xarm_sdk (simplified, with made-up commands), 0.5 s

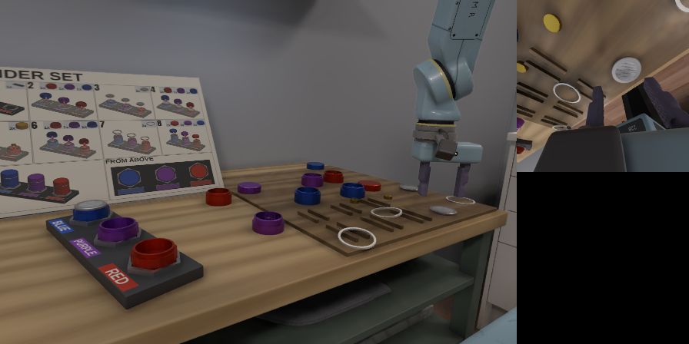R 418 -147 52, 0 1 -100, -57 -82 -1, 53. Base. Camera 73 430 206, 83 -51 -21, -52 -85 2
arm.set_servo_cartesian([417.8, -146.6, 52.1, -179.6, 0.2, -34.4])
arm.set_gripper_position(631)
base.move(0.0, 0.0, 0.0)

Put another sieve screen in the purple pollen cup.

arm.set_servo_cartesian([413.5, -156.9, 48.0, -179.8, 0.1, -34.5])
